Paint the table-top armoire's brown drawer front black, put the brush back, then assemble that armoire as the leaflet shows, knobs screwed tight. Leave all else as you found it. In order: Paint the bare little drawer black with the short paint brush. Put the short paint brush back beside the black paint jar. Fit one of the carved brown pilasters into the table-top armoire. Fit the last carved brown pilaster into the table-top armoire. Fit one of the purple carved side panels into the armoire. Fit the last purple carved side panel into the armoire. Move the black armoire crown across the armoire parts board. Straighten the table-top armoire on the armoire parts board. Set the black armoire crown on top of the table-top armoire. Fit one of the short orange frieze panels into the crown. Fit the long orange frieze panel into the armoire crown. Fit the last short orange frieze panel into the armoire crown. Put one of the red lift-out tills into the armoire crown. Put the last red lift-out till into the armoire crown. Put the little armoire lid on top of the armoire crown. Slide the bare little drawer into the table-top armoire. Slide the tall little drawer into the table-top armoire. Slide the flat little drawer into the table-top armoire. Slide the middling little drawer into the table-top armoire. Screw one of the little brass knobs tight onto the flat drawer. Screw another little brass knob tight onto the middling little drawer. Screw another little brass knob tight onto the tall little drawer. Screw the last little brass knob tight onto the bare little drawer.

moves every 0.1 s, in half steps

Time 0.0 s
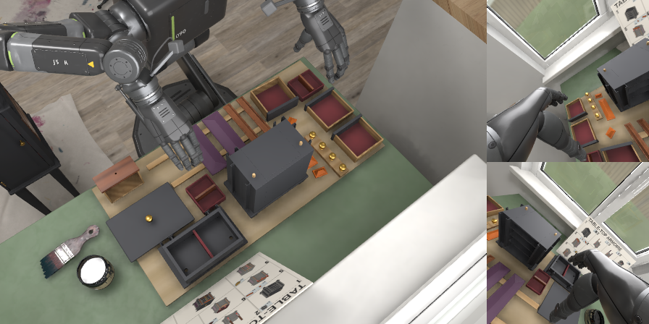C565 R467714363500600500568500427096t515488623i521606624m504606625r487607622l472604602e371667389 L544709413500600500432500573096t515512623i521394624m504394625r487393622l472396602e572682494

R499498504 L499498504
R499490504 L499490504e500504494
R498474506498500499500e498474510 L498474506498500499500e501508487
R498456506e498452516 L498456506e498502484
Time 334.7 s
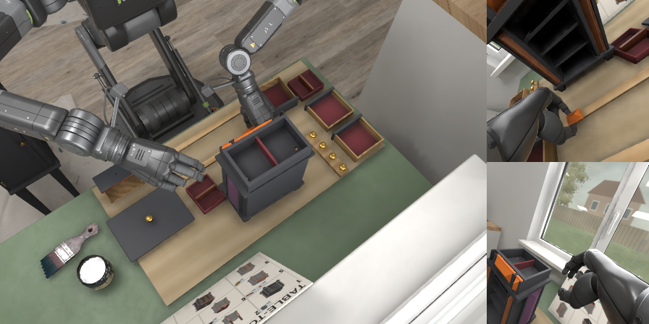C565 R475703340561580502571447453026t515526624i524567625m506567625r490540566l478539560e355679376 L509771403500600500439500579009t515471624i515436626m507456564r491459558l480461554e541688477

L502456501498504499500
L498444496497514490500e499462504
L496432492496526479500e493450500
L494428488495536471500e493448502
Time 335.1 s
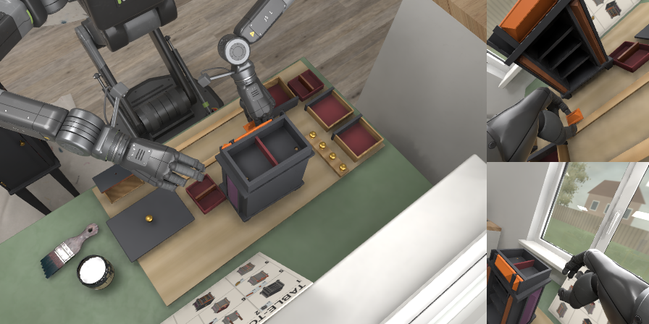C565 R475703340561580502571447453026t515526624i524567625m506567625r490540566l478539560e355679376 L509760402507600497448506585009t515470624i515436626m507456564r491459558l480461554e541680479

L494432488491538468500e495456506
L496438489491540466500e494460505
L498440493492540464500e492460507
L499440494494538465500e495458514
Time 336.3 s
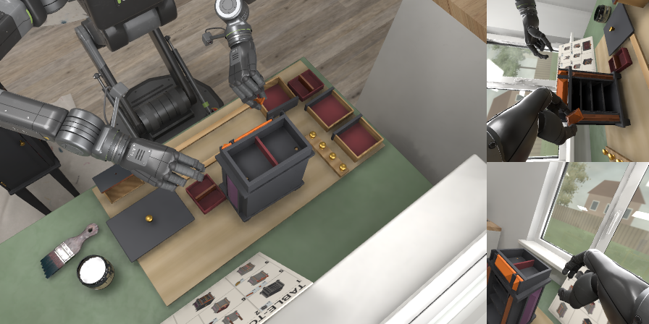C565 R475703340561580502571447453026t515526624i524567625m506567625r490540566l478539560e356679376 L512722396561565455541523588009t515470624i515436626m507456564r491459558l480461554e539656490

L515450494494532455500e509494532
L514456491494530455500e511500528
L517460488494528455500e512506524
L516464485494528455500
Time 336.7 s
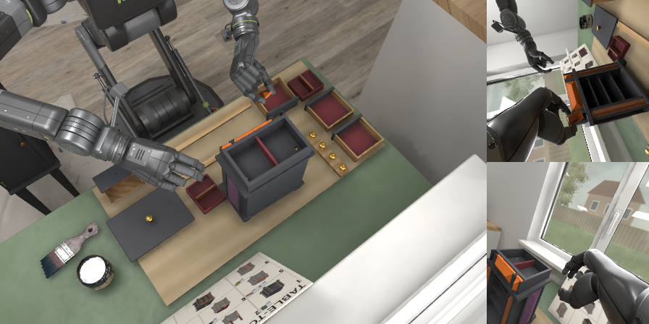C565 R475703340561580502571447453026t515526624i524567625m506567625r490540566l478539560e356679376 L515712393566542438565510576009t515470624i515436626m507456564r491459558l480461554e541656496

L517468480494528455500e508508516
L515474476494526455500e512516511
L517480475492524454500
L515486474493522457500
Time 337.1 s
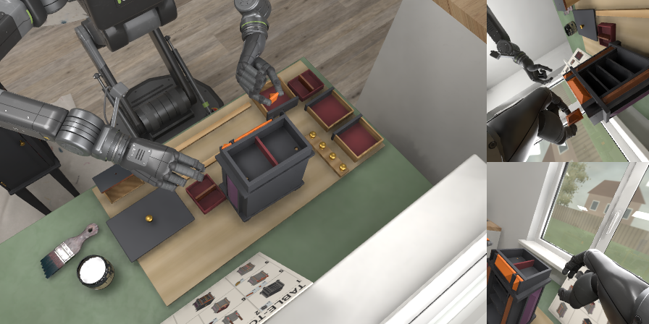C565 R475703340561580502571447453026t515526624i524567625m506567625r490540566l478539560e356679376 L518705387563517424578489562009t515470624i515436626m507456564r491459558l480461554e543658498

L514496475493520460500
L510506480495516471500
L507514488496510482500
L504510495499504492500
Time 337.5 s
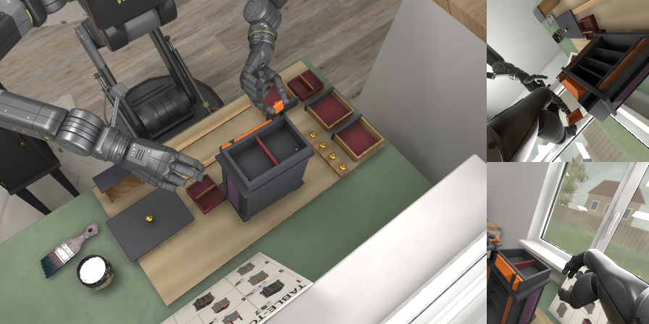C565 R475703340561580502571447453026t515526624i524567625m506567625r490540566l478539560e356679376 L520706382556501417580474554009t515470624i515436626m507456564r491459558l480461554e544662497

hold
hold
hold
hold
hold
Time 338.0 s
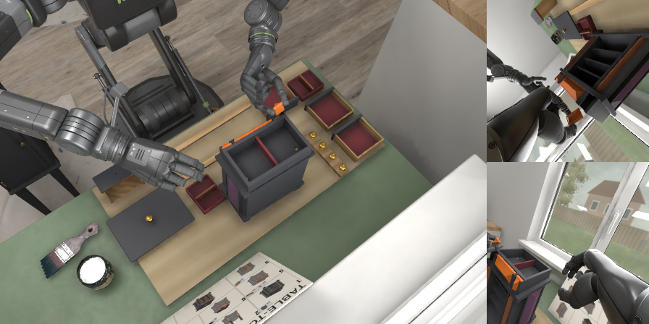C565 R475703340561580502571447453026t515526624i524567625m506567625r490540566l478539560e355679376 L520707382556500417580473554009t515470624i515436626m507456564r491459558l480461554e544662496

L502506501498504499500
L500514500496506499500
L500512497
L496504495
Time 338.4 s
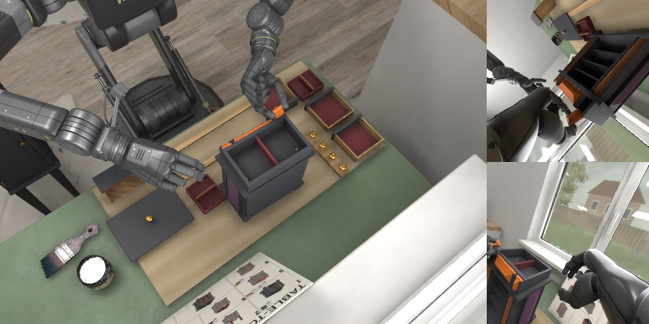C565 R475703340561580502571447453026t515526624i524567625m506567625r490540566l478539560e356679376 L520709381553498416581473552009t515470624i515436626m507456564r491459558l480461554e546666496

L495500496498500503500
L497502500493500510500
L501504506487500518500
L506508509483500525500
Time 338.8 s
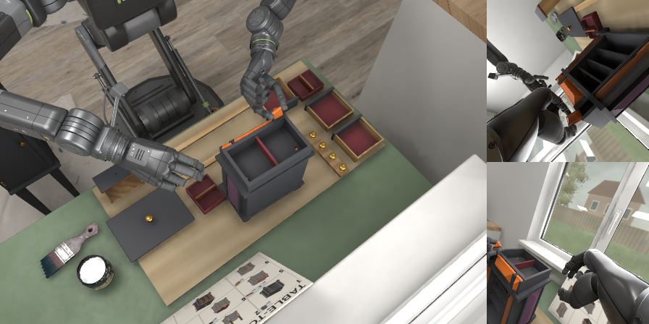C565 R475703340561580502571447453026t515526624i524567625m506567625r490540566l478539560e355679376 L520710381554498416583484553009t514471624i515437626m507456564r491459558l480461554e547672497

L508510509483500525500e518566519
L507510508484500521500e512556514
L504510505488500513500
L500512503
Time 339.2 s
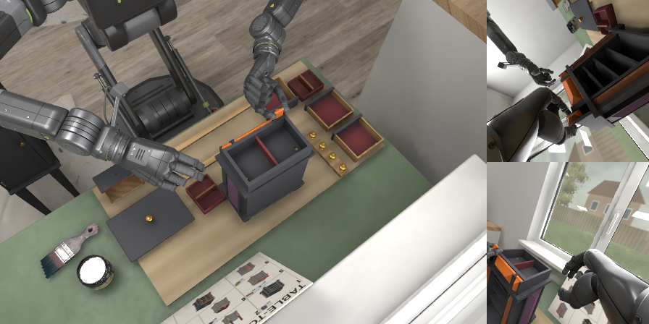C565 R475703340561580502571447453026t515526624i524567625m506567625r490540566l478539560e355678377 L521713381554498416584500554009t515471624i515436626m507456564r491459558l480461554e550683500

L500510503498500503500
hold
hold
hold
hold
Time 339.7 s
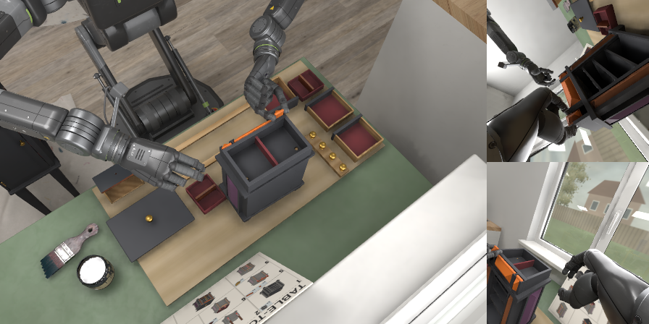C565 R475703340561580502571447453026t515526624i524567625m506567625r490540566l478539560e355678376 L521714381554498416584501554009t515471624i515436626m507456564r491459558l480461554e550686500

R498512506504502508500 Lt501495499i501504499
R496530509511506518500 Lt501500500i500501500
R498542513518510529500 Lt500501500i500499500
R499550514524514538500 Lt500502500i500498500
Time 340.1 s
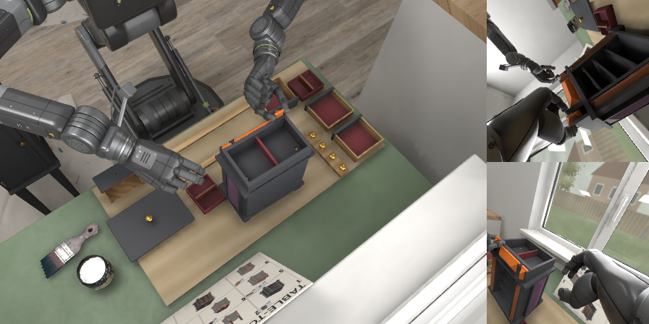C565 R474710342548587507575463445026t515526624i524567625m506567625r490540566l478539560e358676376 L521714381554498416584501554012t515472625i515435626m507456564r491459558l480461554e550686500

R501562518525518544500e548464496 Lt500502500i500498500
R502576524523520542500e552466497 Lt500503500i500497500
R503592530519520534500e552484494 Lt500505500i500493500m500501503r500501502l500500502
R505602534513518525500e548498493 L498494506i500493499m500500506r500502503l500500503
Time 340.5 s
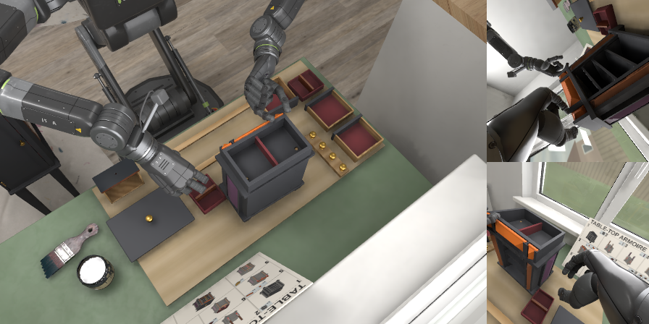C565 R474728347525595517572494431026t515526624i524567625m506567625r490540566l478539560e368670375 L521713382554498416584501554018t515476625i515430626m507457565r491459559l479462555e551686500

R505612536507516518500 L487484520m500500508r500501506
R506612535502516511500 L475474536i500499500
R507602530500514507500 L474472541500500500500i500501500m500500504l500500502
R505590524498512503500 L481480536502496504500r500500502e499474514
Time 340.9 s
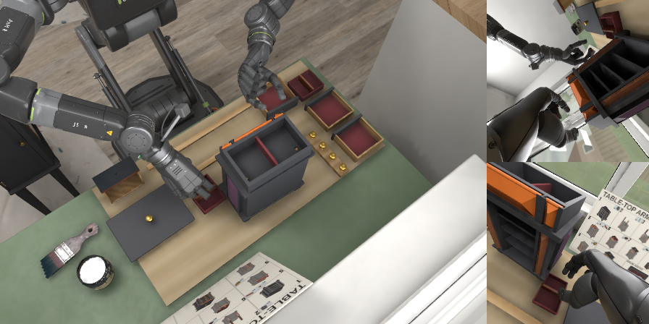C565 R475751353519597517565501424026t515526624i524567625m506567625r490540566l478539560e376674373 L517709388554498416584501554021t515478625i515428625m507457573r491460564l479462557e551683504

R505566514497508500500 L495486524506488515500m500500502
R502546507 L509486514511482526500r499500502l500500501
R500522503 L523484510514476538500
L530478510515472546500l500499501
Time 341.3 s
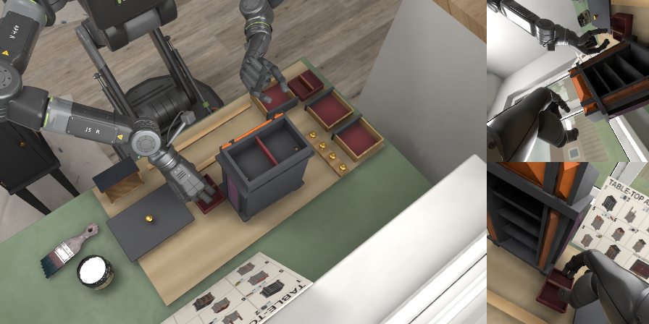C565 R476760354519597515563500422026t515526624i524567625m506567625r490540566l478539560e379680372 L521707391564517425574513566021t515478625i515428625m507457574r490460566l479462559e550677505

L534476511515472554500e491456508
L538478509513474555500
L538480506512476557500
L539480505511478558500
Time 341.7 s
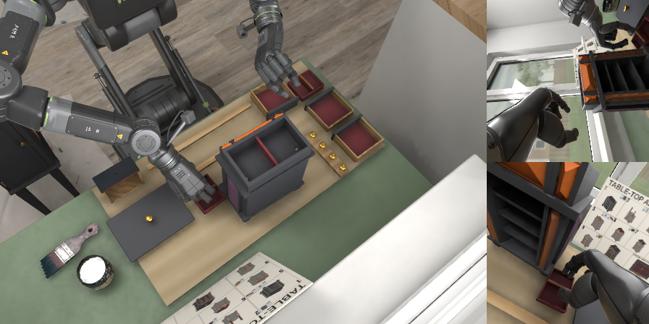C565 R476759355519597515563500422026t515526624i524567625m506567625r490540566l478539560e379680372 L528705393562551441551531580021t515478625i515428625m507457574r490460566l479461559e549669507

L541480506507482560500
L541482506504484561500
L541486506501486561500
L540488507501488561500
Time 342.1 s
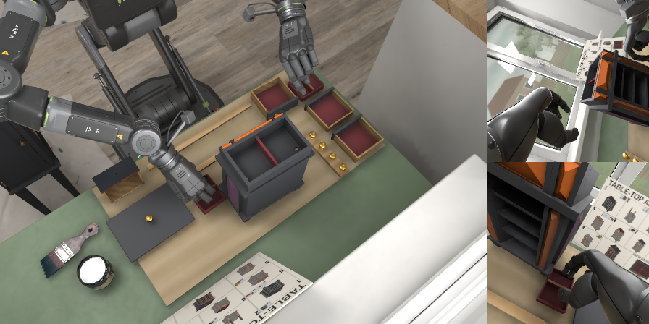C565 R476759354519597515563500422026t515526624i524567625m506567625r490540566l478539560e379680372 L536703394540576448524545586021t515478625i515428625m507457574r490460566l479461559e549667513

L540490507499490562500e499494524
L540492507496490562500e499494524
L538496509493492562500
L542498511491492561500
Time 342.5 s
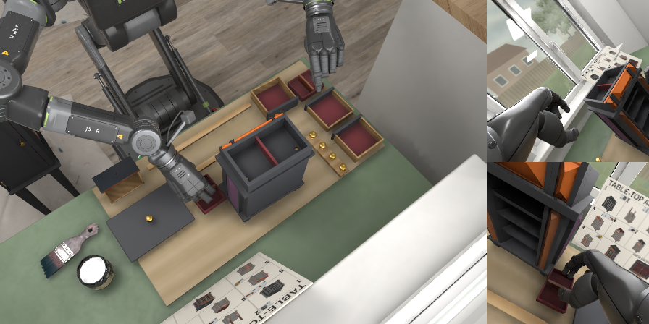C565 R476759354519597515563500422026t515526624i524567625m506567625r490540566l478539560e379680372 L544702395506585448496553585021t515478625i515428625m507457574r490460566l479461559e549666518

L543500513491494556500e506520522
L542500511491494546500e511540518
L540502510492496534500e512550517
L533502510496498522500e510546510
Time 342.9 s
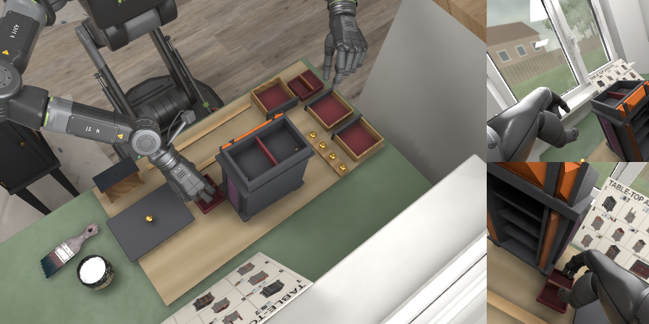C565 R476759355519597515563500422026t515526624i524567625m506567625r490540566l478539560e379680372 L552703397483580443477553581021t515478625i515428625m507457574r490460566l479461559e551673522

L520500507497500510500e505528506
L505498504499500504500
hold
L494496501500500500500
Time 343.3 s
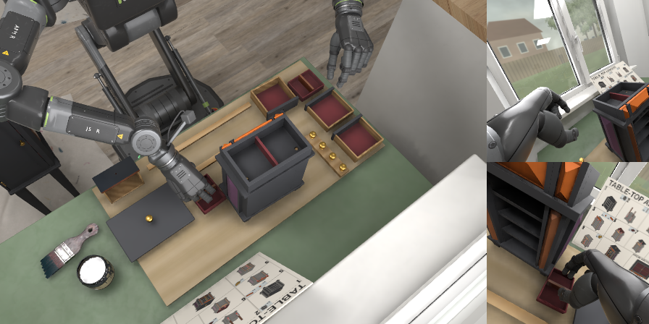C565 R476759355519597515563500422026t515526624i524567625m506567625r490540566l478539560e379680372 L554703398481579442475553581021t515478625i515428625m507457574r490460566l479461559e552676523

hold
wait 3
R497498500
R496498499 L496498499
L494498498
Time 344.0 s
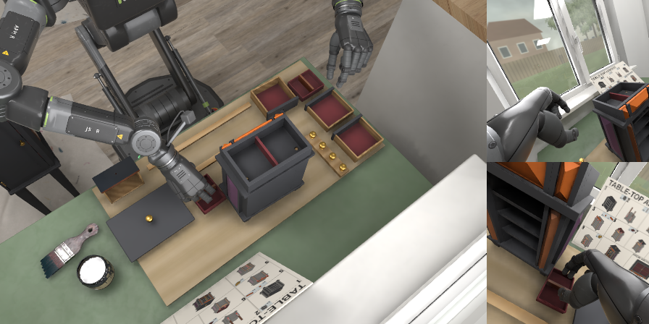C565 R476759354519597515563500422026t515526624i524567625m506567625r490540566l478539560e379680372 L553703398481579442475553581021t515478625i515428625m507457574r490460566l479461559e552676523

hold
hold
hold
R500516500500502500500
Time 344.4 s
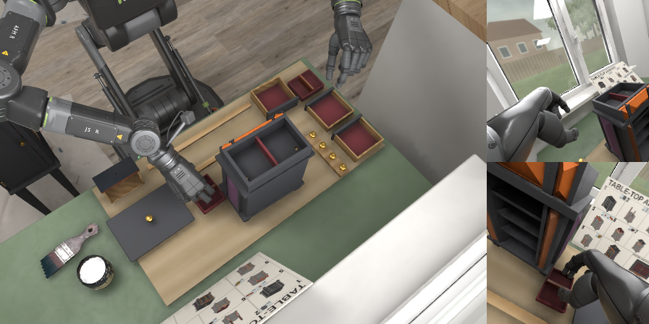C565 R476759354519597515563500422026t515526624i524567625m506567625r490540566l478539560e379680372 L553703397481579442475553581021t515478625i515428625m507457574r490460566l479461559e552676523

R502532501e517518498
R503540502e514518498
R502534501
R499530504
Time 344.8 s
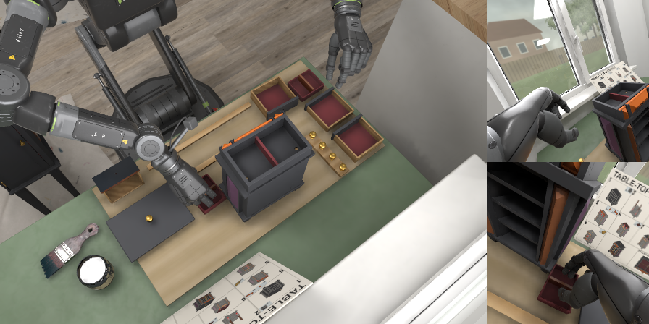C565 R477767354519597515562500422026t515526624i524567625m506567625r490540566l478539560e382684372 L553703397481579442475553581021t515478625i515428625m507457574r490460566l479461559e552676523

R500522503
R499512502
hold
hold
hold
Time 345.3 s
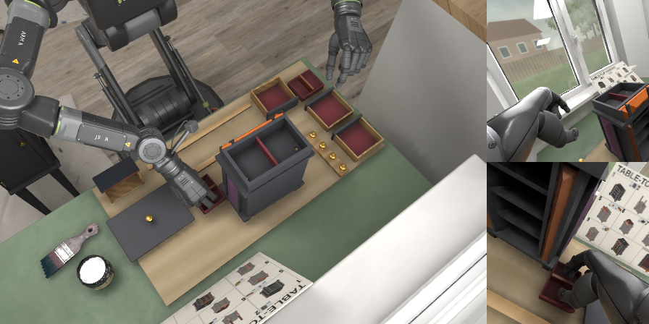C565 R477770355519597515562500422026t515526624i524567625m506567625r490540566l478539560e382686371 L553703397481579442475553581021t515478625i515428625m507457574r490460566l479461559e552676523

Rt500505500i500496500m500495500
hold
Ri500495500m500495500
Rt500504500i500495500m500495500
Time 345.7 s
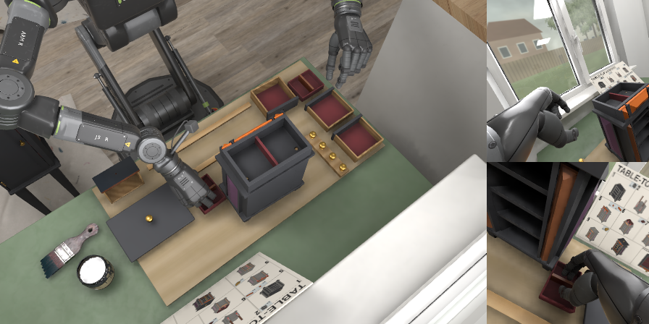C565 R477770355519597515562500422017t515531624i524563625m506562625r490540566l478539560e382686371 L553703397481579442475553581021t515478625i515428625m507457574r490460566l479461559e552676523

Rt500503500i500495500m500495500
Rt500504500i500495500m500495500
Rt500504500i500495500m500495500
Rt500504500i500495500m500495500
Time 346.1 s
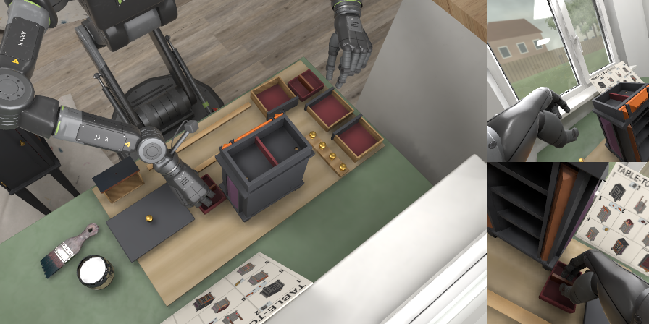C565 R477770355519597515562500422006t515535624i524557625m506556625r490540566l478539560e382686371 L553703397481579442475553581021t515478625i515428625m507457574r490460566l479461559e552676523

Rt500504500i500495500m500495500
Rt500504500i500495500m500499500
Rt500503499i499499499m500498499r500500499l500500499
Rt500508497i499497498m499497498r500500498l500500498
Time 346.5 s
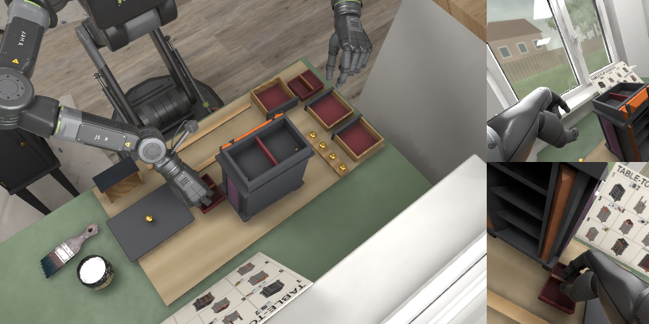C565 R477770355519597515562500422003t515536625i524554626m507555626r490540566l478539560e382686371 L553703397481579442475553581021t515478625i515428625m507457574r490460566l479461559e552676523

Rt501512496i498496498m499494497r500500497l501500497
Rt501511496i499495498r500500497
Ri499494498m500494497r500500497l501501497
Rr500500497
Rr500500497l501500498
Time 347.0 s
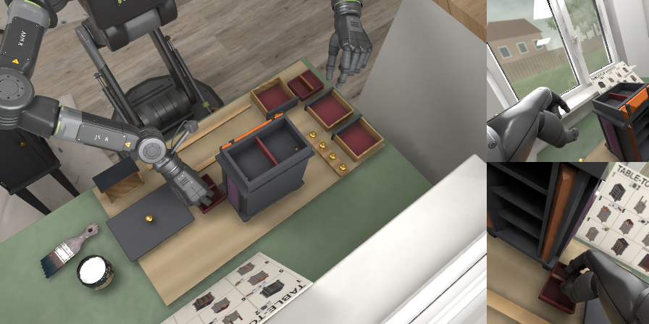C565 R477770355519597515562500422002t515537624i524554625m506554625r490540562l479540556e382686371 L553703397481579442475553581021t515478625i515428625m507457574r490460566l479461559e552676523

Rr500500497l500500498
hold
Rr500501497l500500498
hold
R497496500l500501498
R494486501
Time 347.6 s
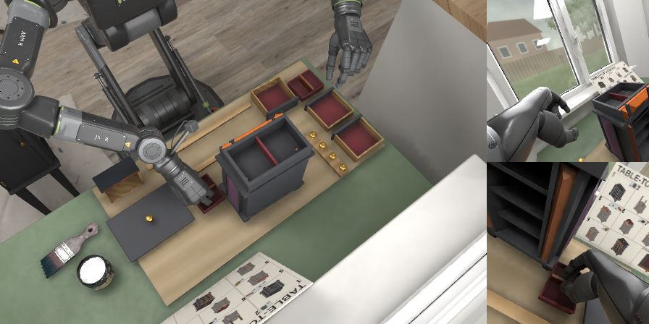C565 R477770355519597515562500422002t515537624i524554625m507554625r490541558l479540553e382686371 L553703397481579442475553581021t515478625i515428625m507457574r490460566l479461559e552676523

R491474498r500501499
R491470498
R493474500t501511497l500501499
R494486501r499501499
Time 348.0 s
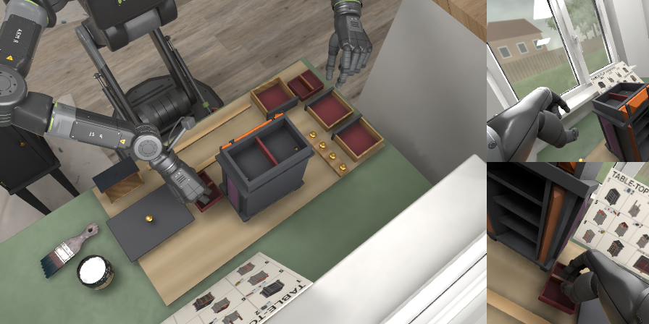C565 R475765354519597515562500422002t515537624i524554625m507554625r490541557l478541551e380684372 L553703397481579442475553581021t515478625i515428625m507457574r490460566l479461559e552676523

hold
hold
hold
hold
R492470497
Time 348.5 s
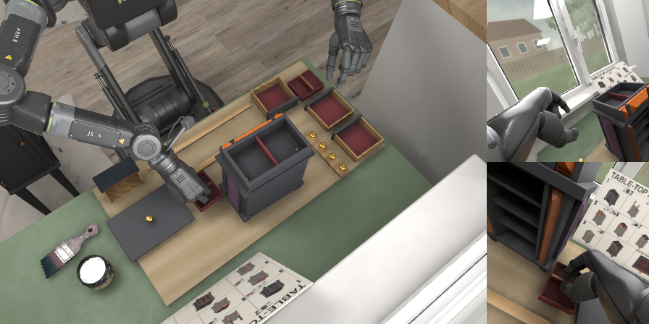C565 R475765354519597515562500422002t515537624i524554625m507554625r490542556l478542551e379683372 L553703397481579442475553581021t515478625i515428625m507457574r490460566l479461559e552676523

R483440492e472476504
R474416491e455472506
R469408491498502499500e454462508
R470400490
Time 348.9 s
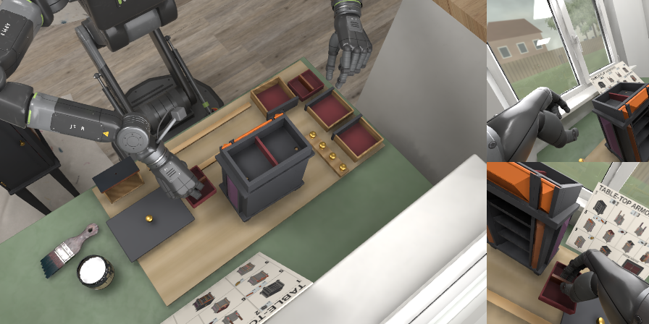C565 R471750352520597514562499421002t515537624i524554625m507554625r490542556l478542551e371677373 L553703397481579442475553581021t515478625i515428625m507457574r490460566l479461559e552676523

R473398489500504497500
R482400491498504496500
R491400488496504495500 L499498502
R504398488496506495500e493462512
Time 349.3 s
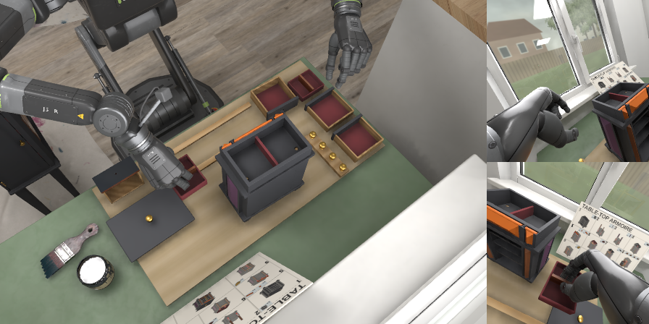C565 R467729350523597512559496420002t515537624i524554625m507554625r490542556l478542551e364670376 L553703397481579442475553581021t515478625i515428625m507457574r490460566l479461559e552676523

R518402489496506495500e512456511
R537408491494506495500
R555418494494506495500
R571432499495504496500
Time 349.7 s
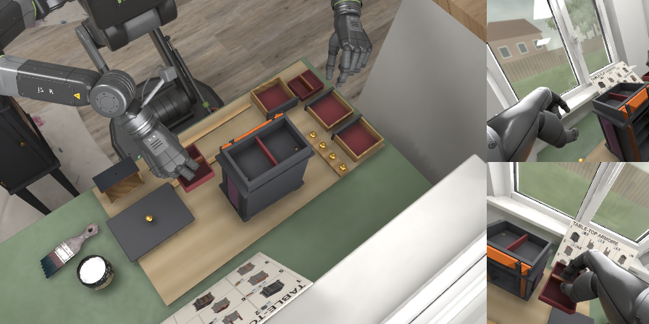C565 R474710347527596507555491417002t515537624i524554625m507554625r490542556l478542551e369662378 L553703397481579442475553581021t515478625i515428625m507457574r490460566l479461559e552676523

R583444503494502498500
R590460510494502498500
R594474518494502498500e592476514
R591492526494502498500
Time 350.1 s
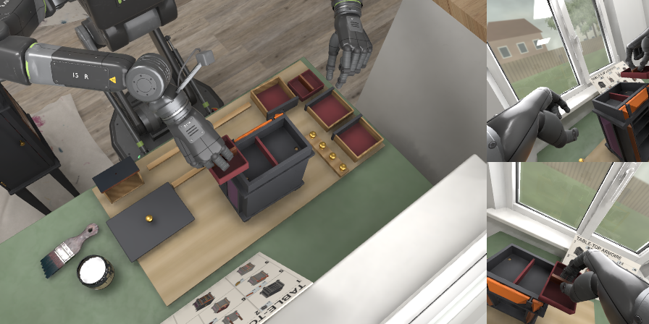C565 R493702348528596504554488417002t515537624i524554625m507554625r490542556l478542551e387657379 L553703397481579442475553581021t515478625i515428625m507457574r490460566l479461559e552676523

R583504530
R556518525497500500500
R532520517
R511514506
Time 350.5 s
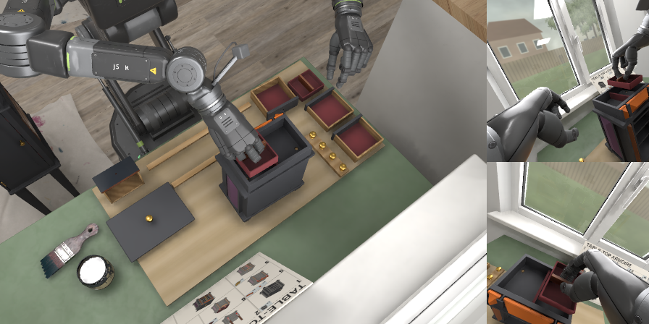C565 R507705353527596502554486417002t515537624i524554625m507554625r490542556l478542551e400657381 L553703398481579442475553581021t515478625i515428625m507457574r490460566l479461559e552676523

hold
hold
hold
hold
Rt502511496r500501500l501499501
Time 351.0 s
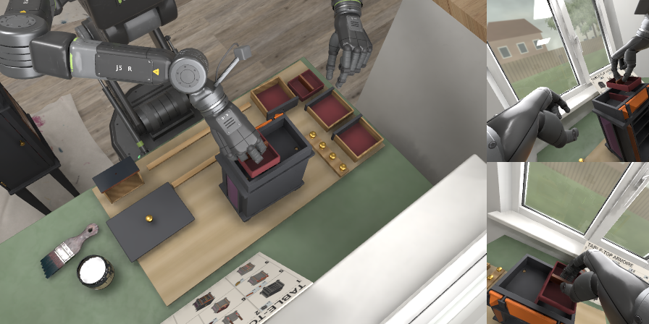C565 R507705353528596501554486417002t515537624i524554625m507554625r490542556l478542551e401658381 L553703398481579442475553581021t515478625i515428625m507457574r490460566l479461559e552676523

hold
hold
Rl501499501
Rm499495498
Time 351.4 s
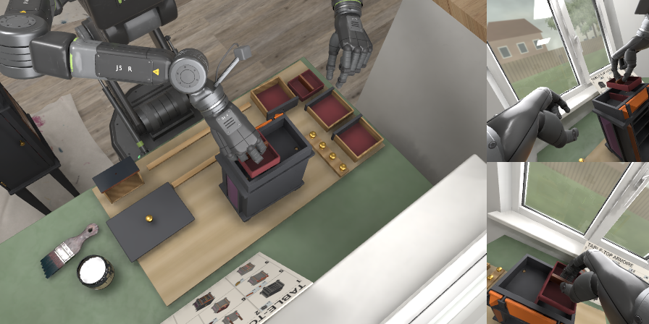C565 R507705353528596501554486417002t516537624i524554625m507554625r490543556l479540552e401658381 L553703397481579442475553581021t515478625i515428625m507457574r490460566l479461559e552676523

Rl501499501
hold
hold
hold
R496504502
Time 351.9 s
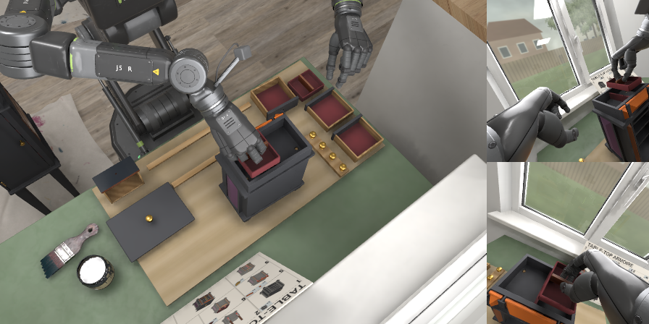C565 R507706353528596501554486417002t516537624i524554625m506554625r490543557l479540552e401658381 L553703397481579442475553581021t515478625i515428625m507457574r490460566l479461559e552676523

R494512501
R494516501500500497500
R494514501
R490508503
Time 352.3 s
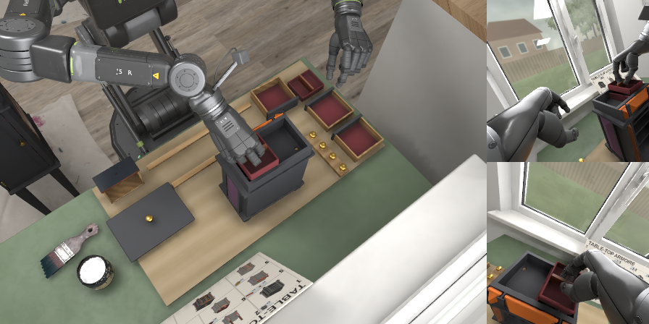C565 R507709353529596501554485417002t516537624i524554625m506554625r490543557l479540552e400659380 L553703397481579442475553581021t515478625i515428625m507457574r490460566l479461559e552676523

R485502504502498501500
R490502500506500505500
R496506495512500507500
R501508496511500508500e516508502
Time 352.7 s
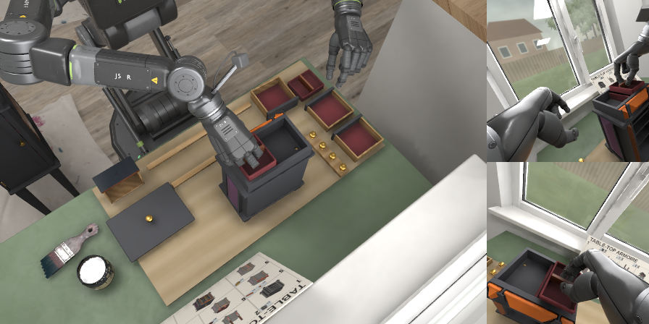C565 R506710353526596507555492417002t516538624i524554625m506554626r490543557l479540552e400660380 L553703397481579442475553581021t515478625i515428625m507457574r490460566l479461559e552676523

R500506497510500507500e514500505
R498506499
R498508499
R500514500
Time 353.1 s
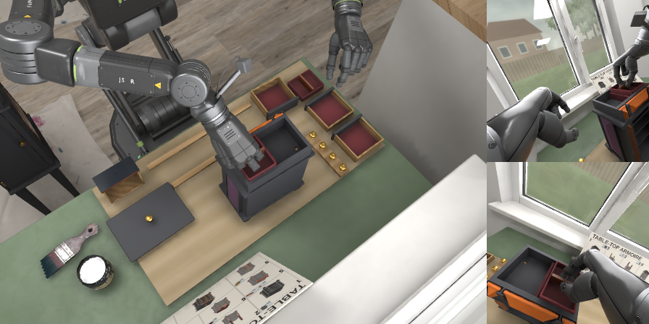C565 R506712353523597510555495416002t516538624i524554625m506554626r490543557l479540552e402660380 L553703398481579442475553581021t515478625i515428625m507457574r490460566l479461559e552676523

R500514500
R499516502
R498518503
R497518500
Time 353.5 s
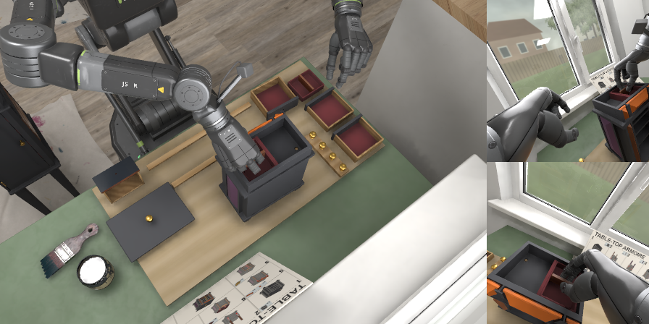C565 R506717353523597510555495416002t516538624i524554625m506554626r490543557l479540552e403662380 L553703397481579442475553581021t515478625i515428625m507457574r490460566l479461559e552676523

R497514500
R497508500
hold
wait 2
Lt500503500i500495501m499500504
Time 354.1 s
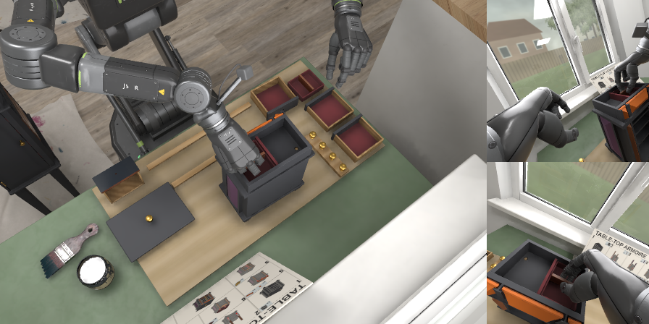C565 R506718353523597510555495416001t516538624i524554625m506554625r490543557l479540552e403663379 L553703398481579442475553581021t515478625i515428625m507457574r490460566l479461559e552676523

Lt500514502i501486502m498495522
Lt500525501i503475501m497475543
Lt500529498i507473498m500451545
Lt500521497i505484498m501442529
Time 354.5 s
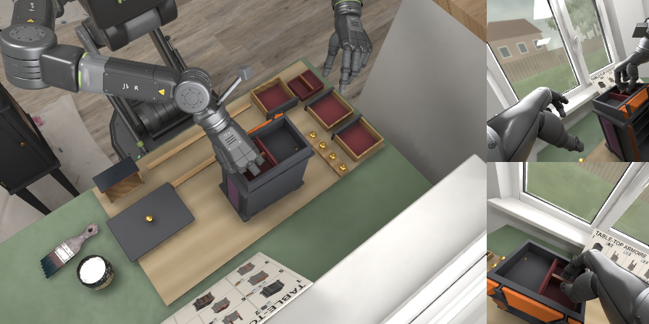C565 R506718353523597510555495416001t516538624i524554625m506554625r490543557l479540552e403663379 L553703398481579442475553581077t515504625i520401626m505425622r490460566l479461559e552676523

Lt500512497i505490498m501464511
Lm501480500
hold
Rt501508497i499496498m500496498l500499501 L496500505501502498500t500497501i501505501m501500499
